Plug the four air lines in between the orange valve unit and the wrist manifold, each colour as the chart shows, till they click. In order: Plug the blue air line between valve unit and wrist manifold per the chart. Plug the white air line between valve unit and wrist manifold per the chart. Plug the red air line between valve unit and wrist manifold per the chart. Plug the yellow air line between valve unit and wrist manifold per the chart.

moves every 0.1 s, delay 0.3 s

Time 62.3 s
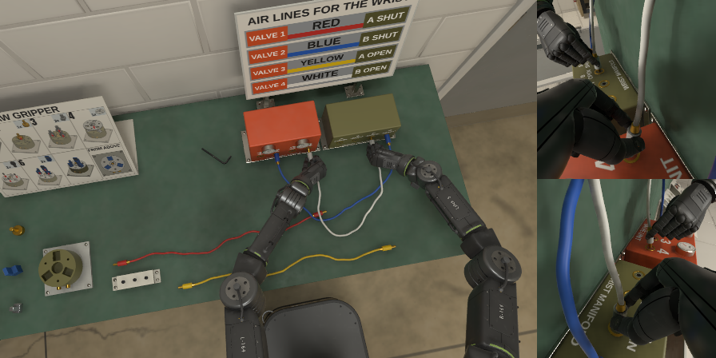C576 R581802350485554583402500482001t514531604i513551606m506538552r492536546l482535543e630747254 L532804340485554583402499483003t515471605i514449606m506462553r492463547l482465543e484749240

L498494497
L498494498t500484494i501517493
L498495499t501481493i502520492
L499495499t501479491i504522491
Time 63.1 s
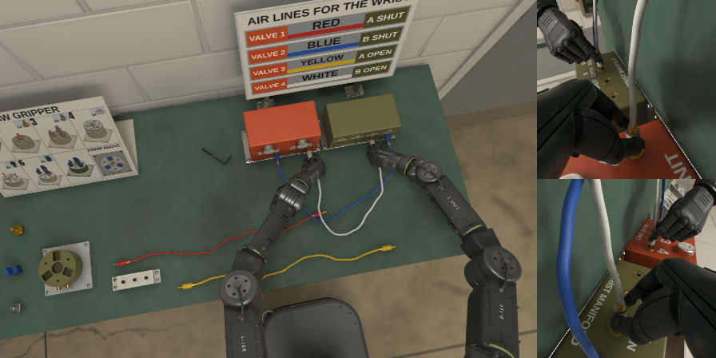C576 R581802350485554583402500482001t514531604i513551606m506538552r492536546l482535543e630747254 L532802341486555582401500483003t515471604i513449606m506462553r492463547l482465543e483747241

Lt501472486
hold
L498498498
R500499500 L497499499
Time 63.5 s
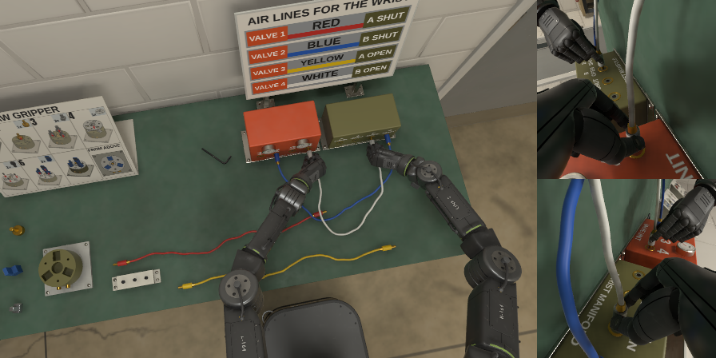C576 R581802350485554583402500482001t514531604i513551606m506538552r492536546l482535543e630747254 L532802341486555582401500483002t516470604i513449606m506462553r492463547l482465543e483747241

R500500502 L500500499
R499499504 L500500501e507478512
R499499506 L497500503e511471516
R498499508 L494498506e515468517
R498499508 L492497508
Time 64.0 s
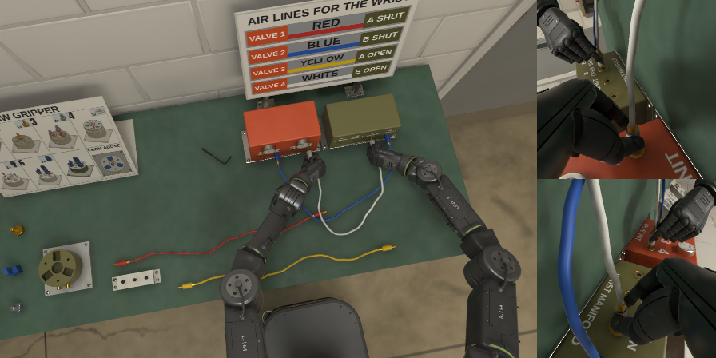C576 R581802350485554583402500482001t514531604i513551606m506538552r492536546l482535543e630747254 L532802341486555582401500483002t515470604i513449606m506462553r492463547l482465543e484745242

R498499509 L493496509t499473486i506530484
R498499510t501526487 L495497510
R497500511 L495498511
R498500511 L495499510
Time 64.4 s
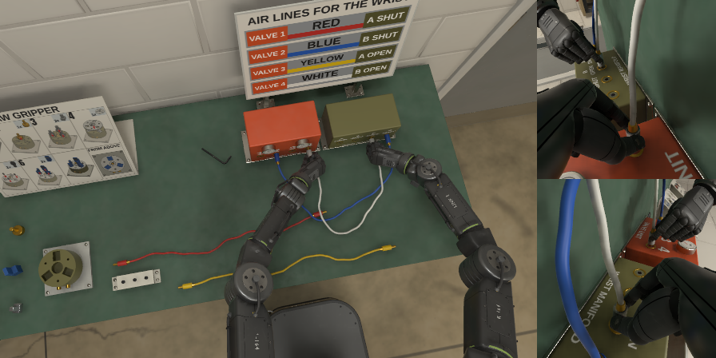C576 R581802351485554583402500482001t514531604i513551606m506538552r492536546l482535543e626747255 L531802342486555583401500483002t516470604i513449606m506462553r492463547l482465543e489737246

R498500510 Lt500473487
R499500506 L496501504
R499500502t502526488 L496501499
R500500499 L498501496e480508495
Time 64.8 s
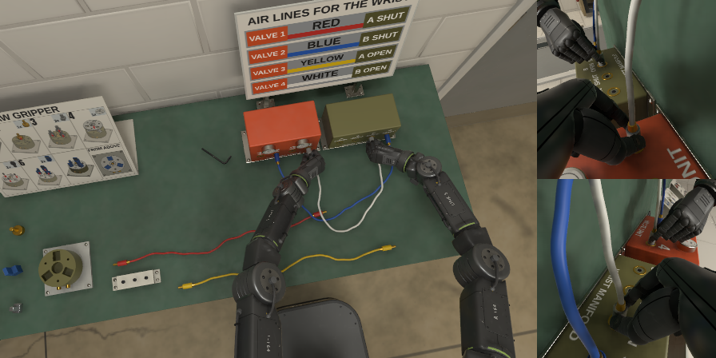C576 R580802353485554582402500482001t514530604i513551606m506538552r492536546l482535543e623747257 L531802344486555582401500483002t517470604i514450606m506462553r492463547l482465543e494736247

R500500496 L498501494e476513493
R501500495 L498499493
R501499494 L498498493
hold
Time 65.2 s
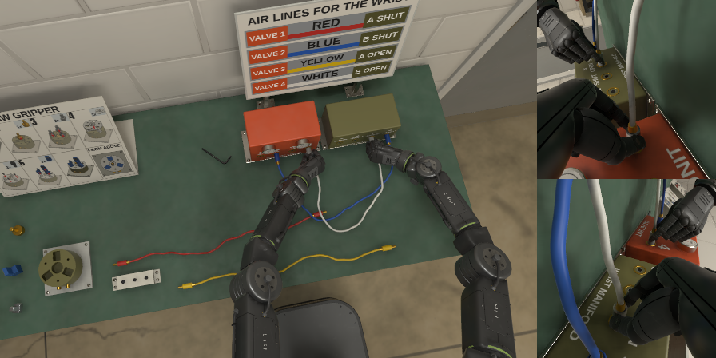C576 R580802352485554582402500482001t514530604i513551606m506538552r492536546l482535543e626747256 L531802343486555582401500483002t515470604i513449606m506462553r492463547l482465543e489737246

hold
Lt503472486
hold
hold
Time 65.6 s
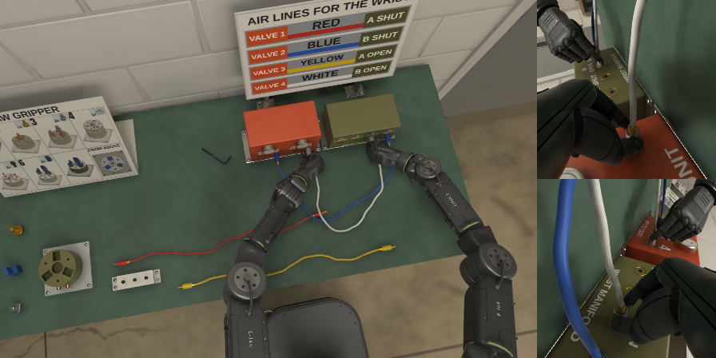C576 R580802352485554583402500482002t513530604i513551606m506538552r492536546l482535543e628747255 L531802343486555582401500483002t514470604i513449606m506462553r492463547l482465543e485741244

R500499497t502514494i503484494 L499498495t502485494i503516494
R500498498t501500500i500499500 L501499495t499500500i500501500
R500494495t500499500i500501500 L505497490499500499500t500501500i500499500
R501490491499500499500t500499500i500501500 L503491487t500502500i499499500
R501486487t500498500i500501500 L501486484t500501499i499499499e481530480
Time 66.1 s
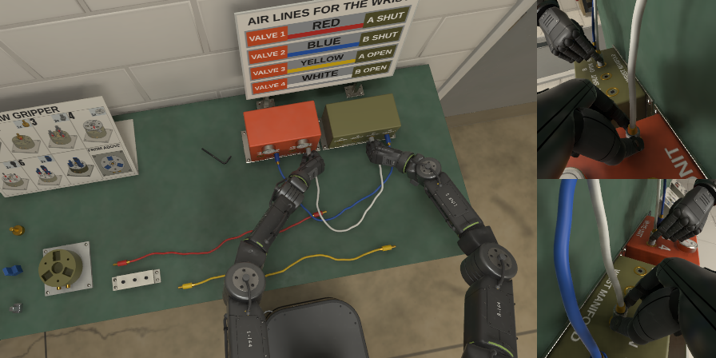C576 R580802352485554583402500482002t513529604i513551606m506538552r492536546l482535543e628747255 L531802343486555583401500483003t515471604i514449606m506462553r492463547l482465543e485741244

R502480480497502499500i500502500 L495478478498498500500t500501499i499497499e474535472
R501473472496504499500t500491500i500507499m500499504r500499503l500499502 L488471470497495500500t500507500i500493500m500501504r500502502l500500502e471538466
R498470467495508499500m500499503l501498503 L476468464496489500500t499508500i500493500m500501503r500501502l500501503
R493471466495512499500m500499506r500498506l500498504 L463469463496484500500m500501506r500502505l501502505
